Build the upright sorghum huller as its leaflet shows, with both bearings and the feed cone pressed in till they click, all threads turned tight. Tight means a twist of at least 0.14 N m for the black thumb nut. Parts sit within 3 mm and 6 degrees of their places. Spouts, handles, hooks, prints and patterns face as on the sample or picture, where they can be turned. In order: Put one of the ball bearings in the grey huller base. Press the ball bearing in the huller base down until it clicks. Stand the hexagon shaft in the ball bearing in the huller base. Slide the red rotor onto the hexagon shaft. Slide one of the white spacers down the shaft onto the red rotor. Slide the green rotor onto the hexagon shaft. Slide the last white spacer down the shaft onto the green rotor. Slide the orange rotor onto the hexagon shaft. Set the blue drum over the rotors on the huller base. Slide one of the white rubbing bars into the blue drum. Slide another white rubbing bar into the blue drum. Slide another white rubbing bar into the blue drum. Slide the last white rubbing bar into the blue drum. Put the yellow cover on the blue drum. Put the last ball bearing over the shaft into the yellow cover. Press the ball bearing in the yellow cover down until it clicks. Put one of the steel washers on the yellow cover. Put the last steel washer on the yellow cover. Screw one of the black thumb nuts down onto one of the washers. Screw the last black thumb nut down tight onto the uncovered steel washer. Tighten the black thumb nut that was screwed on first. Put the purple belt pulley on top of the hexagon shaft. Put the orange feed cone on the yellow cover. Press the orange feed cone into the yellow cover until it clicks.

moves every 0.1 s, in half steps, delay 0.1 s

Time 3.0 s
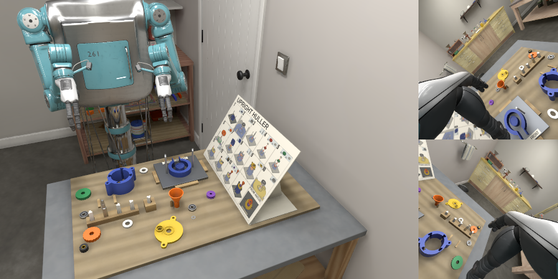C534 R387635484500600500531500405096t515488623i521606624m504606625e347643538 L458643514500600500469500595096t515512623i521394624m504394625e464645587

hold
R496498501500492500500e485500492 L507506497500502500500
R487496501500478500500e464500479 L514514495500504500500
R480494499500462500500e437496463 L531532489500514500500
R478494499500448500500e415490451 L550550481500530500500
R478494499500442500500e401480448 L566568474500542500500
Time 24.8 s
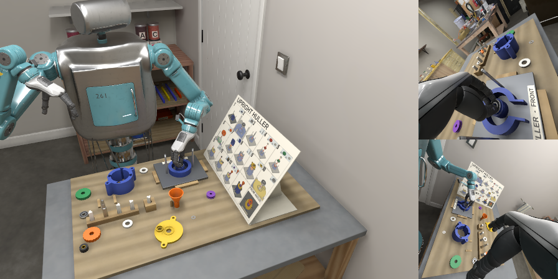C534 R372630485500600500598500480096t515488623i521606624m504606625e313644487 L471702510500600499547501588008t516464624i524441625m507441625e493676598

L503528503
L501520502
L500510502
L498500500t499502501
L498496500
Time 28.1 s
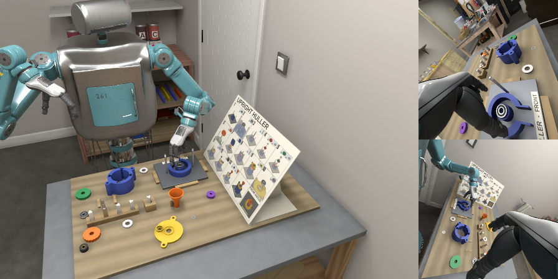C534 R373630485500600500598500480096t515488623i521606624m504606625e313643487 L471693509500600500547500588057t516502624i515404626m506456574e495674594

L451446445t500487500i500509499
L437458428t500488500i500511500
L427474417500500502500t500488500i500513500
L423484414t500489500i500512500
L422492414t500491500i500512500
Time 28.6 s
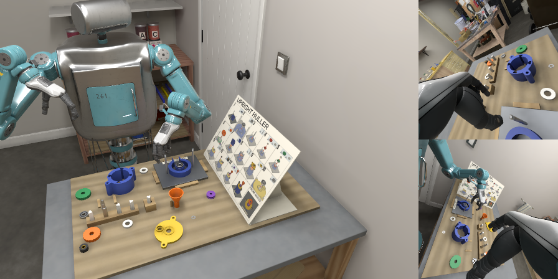C534 R373631485500600500598500480096t515488623i521606624m504606625e313643487 L455682492500600500547500588031t516485625i515422625m506456574e491674570

L422496414t500492500i500510500
L422500414t500493500i500505500
L422500414t500497500i500504500
L422500414i499500500e464458424
L422500414t500497499i500505499m500500499e483438424
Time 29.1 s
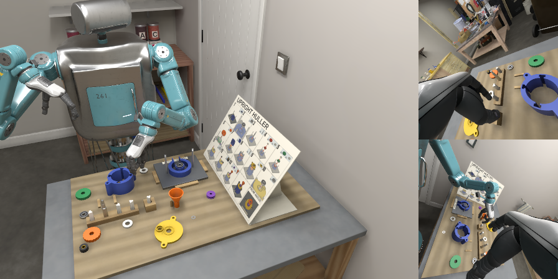C534 R373630485500600500598500480096t515488623i521606624m504606625e313643487 L435681470500600501547499588015t516475625i516433625m506456574e476670547

L424500412t500498500i500501500m499500500e472436428
L424502412t500497499i501503499m499500500e443448435
L428508420t500494499i501505499m500500498e431456445
L436516430t499500500i499499500m501500500e443452454
L456522451m500500501e467460468
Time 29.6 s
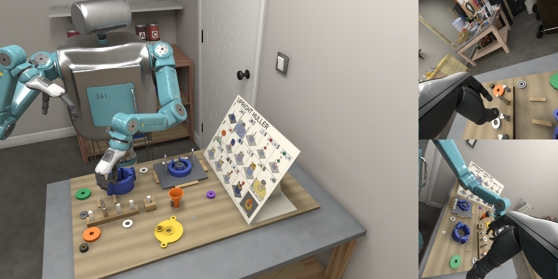C534 R372630485500600500598500480096t515488623i521606624m504606625e313643487 L415682448500600501547499588008t516470624i516437624m506456573e464655529

L476524472e486474482
L491520488e499488494
L497512495e505494497
Le509496498
hold
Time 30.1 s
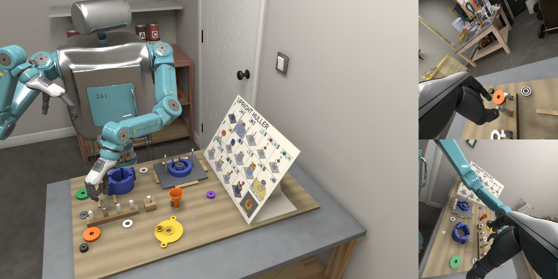C534 R373631485500600500598500480096t515488623i521606624m504606625e313643487 L410686443500600500547500588012t515472624i515434625m506456574e460648524

L500502500
hold
hold
hold
L500510500e504496499
L500522500e506496499
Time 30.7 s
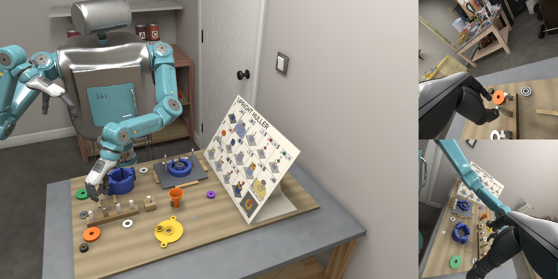C534 R373630485500600500598500480096t515488623i521606624m504606625e313643487 L410686443500600500547500588012t515472624i515434625m506456574e460648524

L500532500e506500501
L500538500e500506502
L500540500e500504502
L498536501
L500526500e502500500
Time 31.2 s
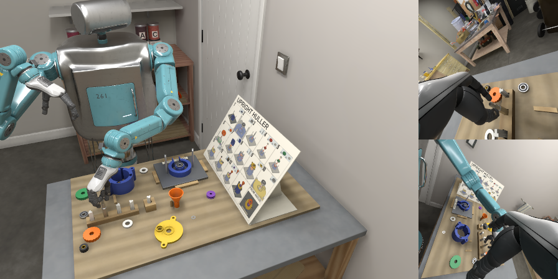C534 R373630485500600500598500480096t515488623i521606624m504606625e313643487 L410694443500600500547500588012t515472624i515434625m506456574e461648525

L500516500
hold
hold
hold
Lt500495500i500504500
hold
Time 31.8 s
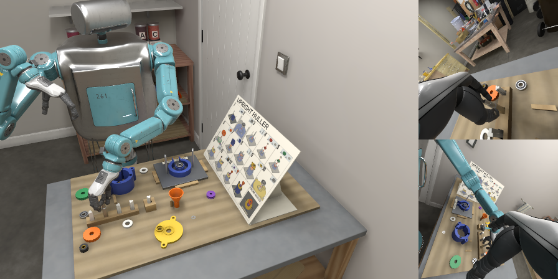C534 R373630485500600500598500480096t515488623i521606624m504606625e313643487 L410698443500600500547500589012t515472624i515434625m506456574e461648525

Li500504500
Lt500496500i500504500
Lt500497500i500504500
Lt500497500i500504500
Lt500501500i501504500
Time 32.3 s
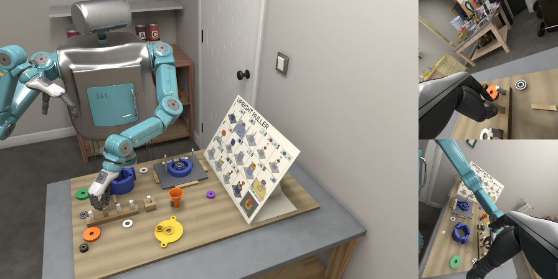C534 R373630485500600500598500480096t515488623i521606624m504606625e313643487 L410698443500600500547500589004t515467624i516440625m506456574e461648525

Li501504500
Lt500499500i500502500
Lt500494498i500504498m500500499
Lt501489497i501509496m500500497
Lt501486496i502512495
Lt501488496m500500497
Lm500500497
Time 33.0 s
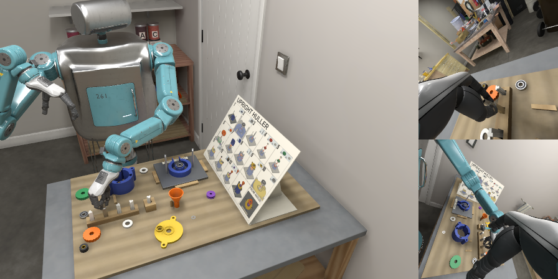C534 R373631485500600500598500480096t515488623i521606624m504606625e313643487 L410698443500600500547500589000t515465624i516444625m506456572e461648525

Lm500500497
Lm500500497
hold
L500498500m500500497
L500488500
L500476500m500500497
L500464500
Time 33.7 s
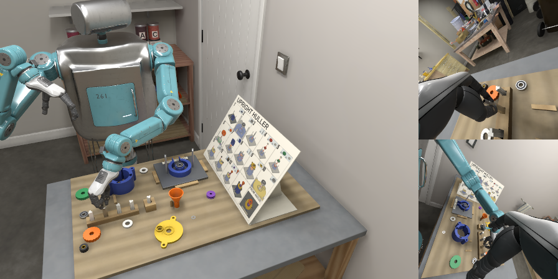C534 R373631485500600500598500480096t515488623i521606624m504606625e313643487 L410697443500600500547500589000t515465624i516444625m506456566e461648525

L500458500m500500497
L500452500
L501444502
L506426508500502500500
L513408515500506500500
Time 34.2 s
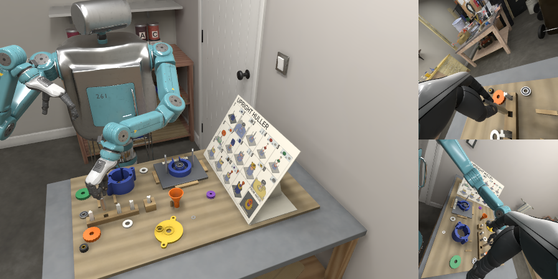C534 R373631485500600500598500480096t515488623i521606624m504606625e313643487 L410685443500600500547500588000t515465624i516444625m506456563e464644523

L525398526502508500500
L536402539502508499500e554462504
L549414553500510498500e568470516
L559428565500510500500e574480526
L567444573502510500500
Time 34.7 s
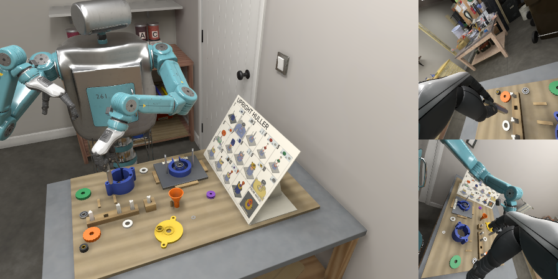C534 R373631485500600500598500480096t515488623i521606624m504606625e313644487 L419661453500600499553500585000t515465624i516444625m506456563e476636524

L570458578502510500500
L574468581502510499500
L575472583504512499500
L575472583504512501500
L575472583502510500500
